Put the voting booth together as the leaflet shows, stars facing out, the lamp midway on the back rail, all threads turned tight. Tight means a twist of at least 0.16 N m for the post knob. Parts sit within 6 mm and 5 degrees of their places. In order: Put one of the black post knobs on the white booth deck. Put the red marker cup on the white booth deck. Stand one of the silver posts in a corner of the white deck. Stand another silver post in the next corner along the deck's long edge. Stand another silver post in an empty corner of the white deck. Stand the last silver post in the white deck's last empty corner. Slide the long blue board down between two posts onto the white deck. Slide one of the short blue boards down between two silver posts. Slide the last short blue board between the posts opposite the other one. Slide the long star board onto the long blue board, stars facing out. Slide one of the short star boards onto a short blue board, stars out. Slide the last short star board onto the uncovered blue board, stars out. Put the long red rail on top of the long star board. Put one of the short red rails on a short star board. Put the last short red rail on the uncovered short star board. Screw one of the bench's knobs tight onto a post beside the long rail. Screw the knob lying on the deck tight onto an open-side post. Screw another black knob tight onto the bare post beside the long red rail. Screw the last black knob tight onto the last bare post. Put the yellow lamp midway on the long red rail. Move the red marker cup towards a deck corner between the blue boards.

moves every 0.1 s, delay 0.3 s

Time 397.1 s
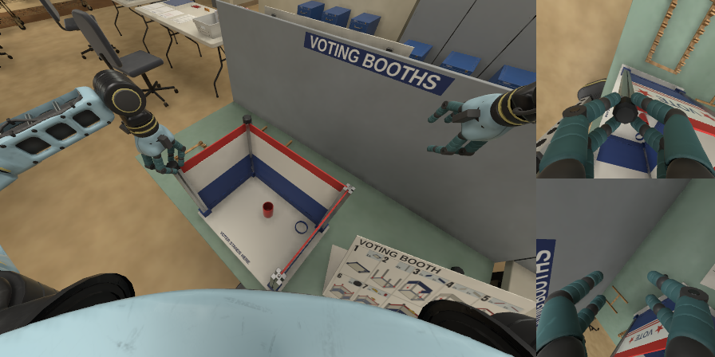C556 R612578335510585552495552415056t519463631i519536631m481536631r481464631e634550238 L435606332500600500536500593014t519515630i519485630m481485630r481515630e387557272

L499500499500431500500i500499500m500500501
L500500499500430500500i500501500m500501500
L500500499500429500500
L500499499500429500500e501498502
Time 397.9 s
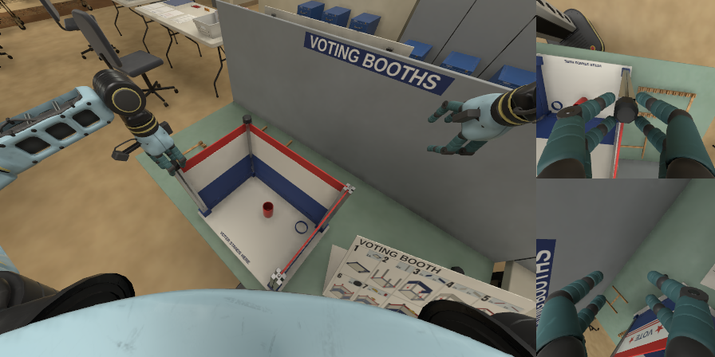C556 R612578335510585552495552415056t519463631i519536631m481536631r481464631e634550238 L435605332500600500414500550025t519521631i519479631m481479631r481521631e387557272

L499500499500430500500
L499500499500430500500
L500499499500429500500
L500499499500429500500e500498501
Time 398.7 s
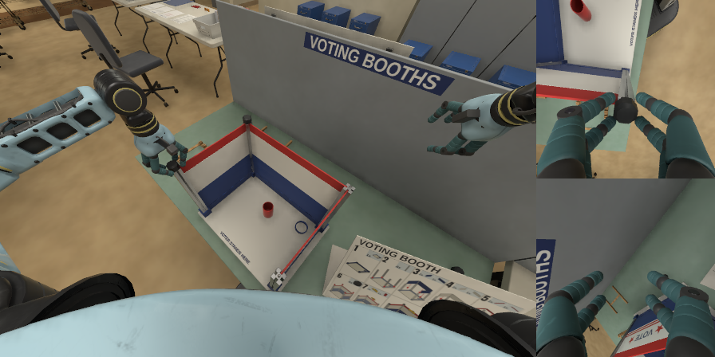C556 R612578335510585552495552415056t519463631i519536631m481536631r481464631e634550238 L435605332500600500450500414025t519521631i519479631m481479631r481521631e387557273

L499499499500430500500
L499499499501430500500
L500500498501430500500e500498500
L500500498501429500500
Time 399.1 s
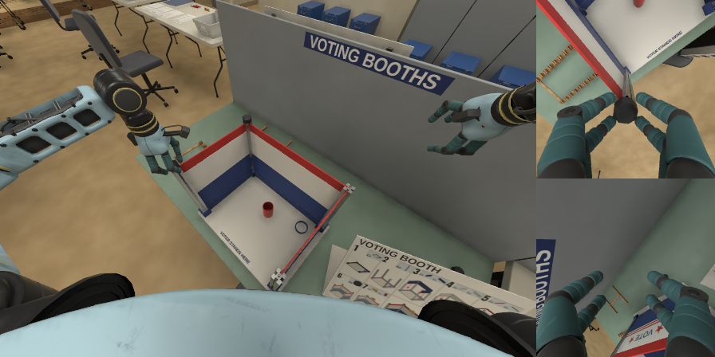C556 R612578335510585552495552415056t519463631i519536631m481536631r481464631e634550238 L435605332499600500516500401025t519521631i519479631m481479631r481521631e387557273

L500499498501429500500
L500499499500429500500
L500499499500429500500
L500500499500433500500
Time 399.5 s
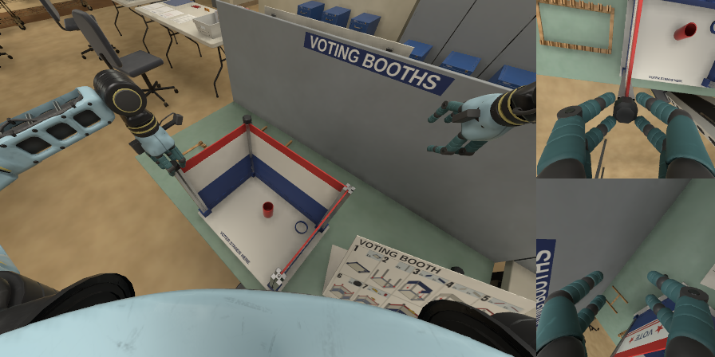C556 R612578335510585552495552415056t519463631i519536631m481536631r481464631e634550238 L435606332500600500586500450025t519521631i519479631m481479631r481521631e387557272

L500500499501451500500
hold
hold
L499500499500497500500
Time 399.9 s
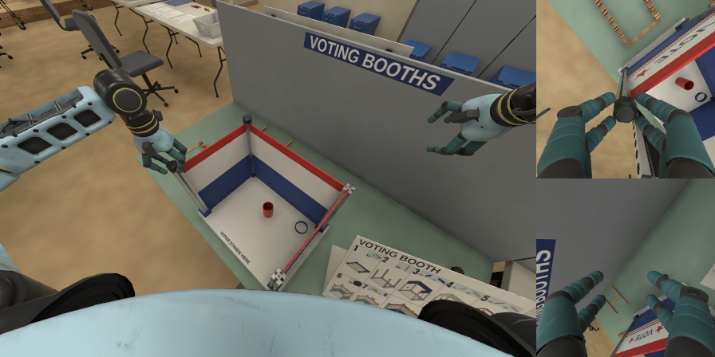C556 R612578335510585552495552415056t519463631i519536631m481536631r481464631e634550238 L435606332500600500597500524025t519521631i519479631m481479631r481521631e387557273

hold
hold
L500499499t500495500i500505500m500505500r500494500
L500499498500501500500
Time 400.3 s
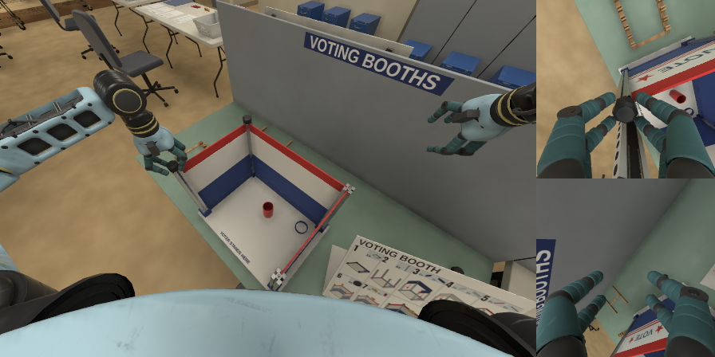C556 R612578335510585552495552415056t519463631i519536631m481536631r481464631e634550238 L435606332500600501592500539025t519521631i519479631m481479631r481521631e387558272

Lt500495500i500505500m500505500r500494500
L500500498500502500500t500495500i500505500m500505500r500494500
L499500499t500495500i500505500m500505500r500494500
L499500499500502500500t500495500i500501500m500505500r500494500
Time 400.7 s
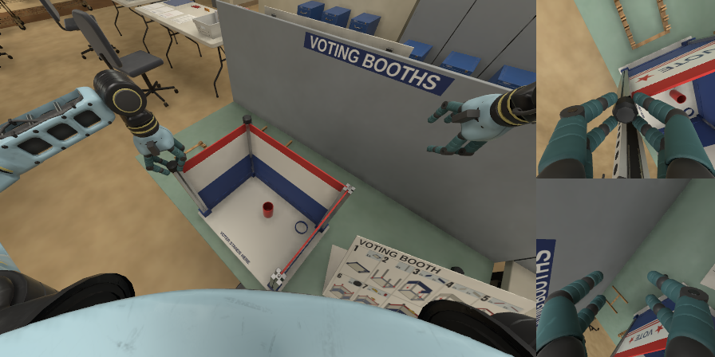C556 R612578335510585552495552415056t519463631i519536631m481536631r481464631e634550238 L435606332500600500592500538018t519517631i519483631m481483631r481517631e387558272

Lt500498499i500504498m500503499r500496498
L500500499500505500500t500494497i500512495m500511495r500489495
L500500499500521500500t500490495i500520492m500517492r500483492
L500499499500540500500t499492496i500516494m500514494r500486494e500497501
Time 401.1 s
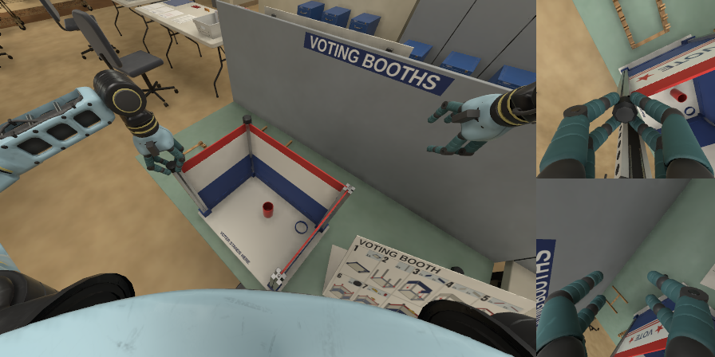C556 R612578335510585552495552415056t519463631i519536631m481536631r481464631e634550238 L435606332500600500593500537013t519513632i519484632m481486632r481513632e387558272

L500499499500557500500i500514494m500511495
L499499499500565500500t499492497i500515494r500487494
L500499499500569500500t499491496i500517492m500513494r500485492
L500499499500570500500t499489495i500518491m500515493r500483491
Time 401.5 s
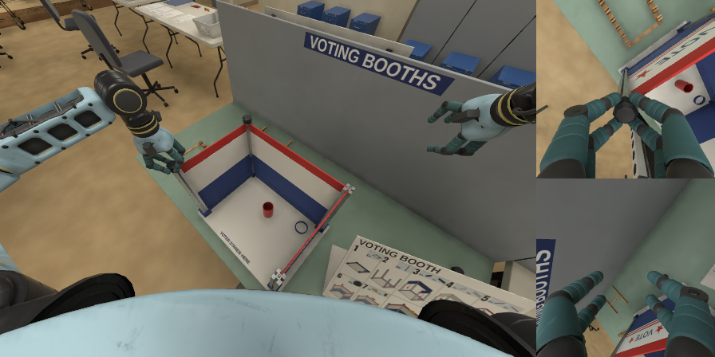C556 R612578335510585552495552415056t519463631i519536631m481536631r481464631e634550238 L435606332500600500599500512009t519512630i519486631m481489630r481511631e387557272

L500498499500571500500i500519491r500482491
L500498499500571500500
L500498498499571500500m500515493r500483492
L500499498499571500500e500496501
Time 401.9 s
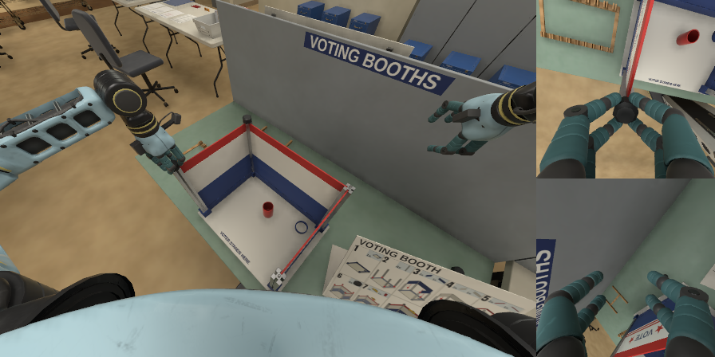C556 R612578335510585552495552415056t519463631i519536631m481536631r481464631e634550238 L435606332499600500580501440008t519511630i519487631m481489630r481510630e387557272

L500499498499571500500
L500499499500571500500
L499499499500571500500
L499499499500571500500
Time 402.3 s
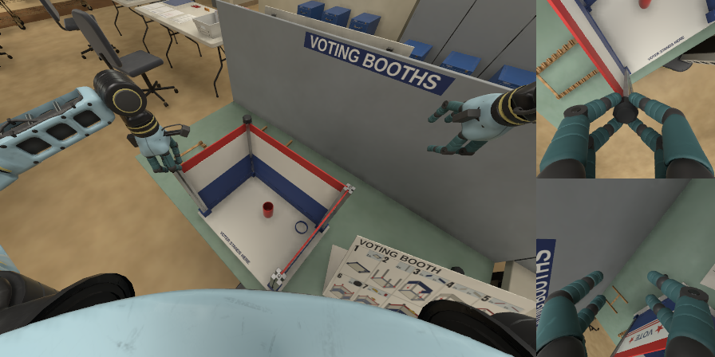C556 R612578335510585552495552415056t519463631i519536631m481536631r481464631e634550238 L435606332499600500524500403008t519511630i519487631m481489630r481510630e387557272

L500499499499571500500
L500499499499571500500
L500499499499571500500
L500499499500571500500
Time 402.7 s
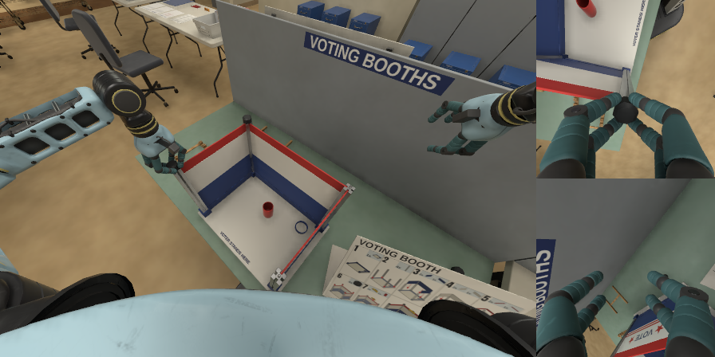C556 R612578335510585552495552415056t519463631i519536631m481536631r481464631e634550238 L435606332500600501440501420008t519511630i519487631m481489630r481510630e386556272

L500498498500571500500
L500498498500570500500e500496501
L500499498500570500500
L500499499500571500500
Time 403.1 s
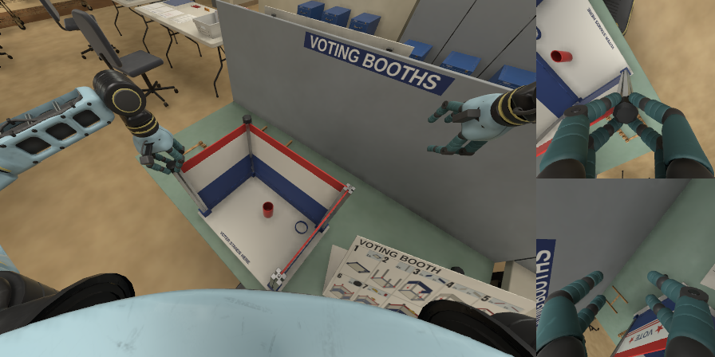C556 R612578335510585552495552415056t519463631i519536631m481536631r481464631e634550238 L435606332500600500401500486008t519511630i519487631m481489630r481510630e387557272

L500499499500571500500
L500499499500571500500
L499499499500571500500
L499499499501571500500
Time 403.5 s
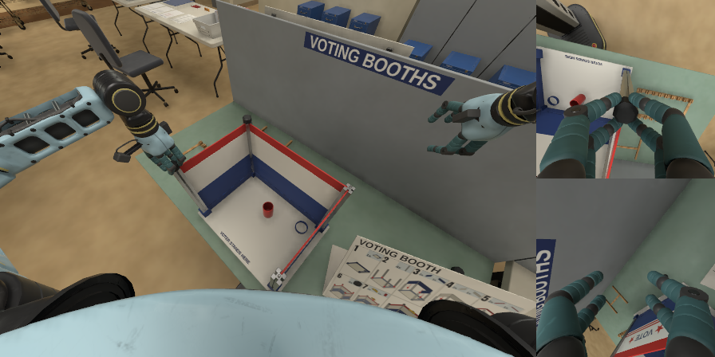C556 R612578335510585552495552415056t519463631i519536631m481536631r481464631e634550238 L435606332500600500414500552008t519511630i519487631m481489630r481510630e387556272

L499499499501571500500
L500499498501567500500
L500498498500549500500
hold
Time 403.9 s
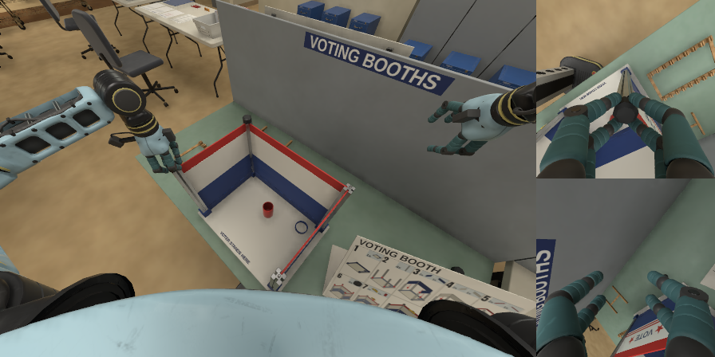C557 R612578335510585552495552415056t519463631i519536631m481536631r481464631e634550238 L435606332500600500486500599008t519511630i519487631m481489630r481510630e387557272

L500498499500511500500
Lt499494498i500514494m500510496r500488495
L500499499
Lt499493498
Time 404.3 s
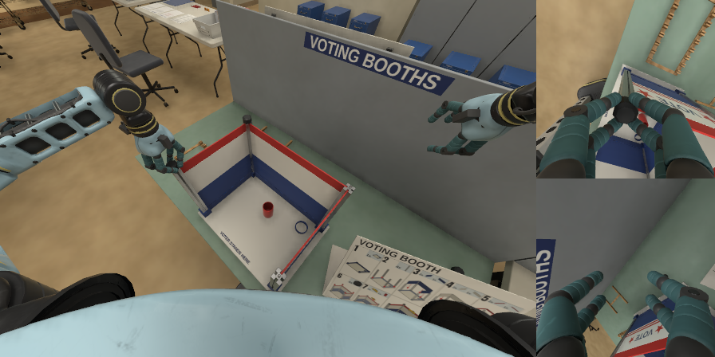C556 R612578335510585552495552415056t519463631i519536631m481536631r481464631e634550238 L435606332500600500537500593008t519511630i519487631m481489630r481510630e387557272

Lt500496499i500507498m500505498r500494498
Lt500499500i500501500m500501500r500499500
Lt500502500i500498500m500498500r500502500
Lt500504499i500496499m500496499r500504499
L500499498501488500500t499506499i500494499m500493499r500508499
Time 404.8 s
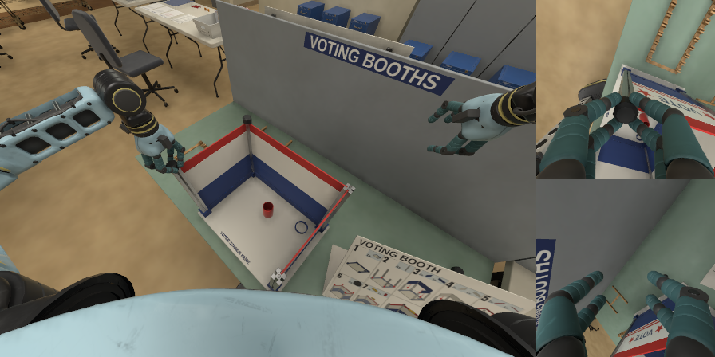C556 R612578335510585552495552415056t519463631i519536631m481536631r481464631e634550238 L435606332500600500538500592009t519512631i519487631m481489630r481511631e387557272

L500499498501467500500t499507500i500494500m500492500r500509500e499497499
L500499498501448500500t499506500i500496500m500494501
L500499499500436500500t500502501i500499500m500497501r500503500
L500500499500431500500
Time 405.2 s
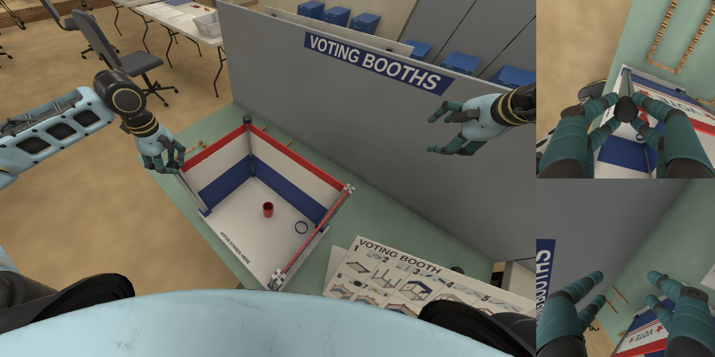C556 R612578335510585552495552415056t519463631i519536631m481536631r481464631e634550238 L435606332500600500538500593016t519515630i519483631m481486630r481514631e387557272

L500500499500430500500r500499500
L500500499500429500500
L500499499500429500500
L499499499500429500500e500498501
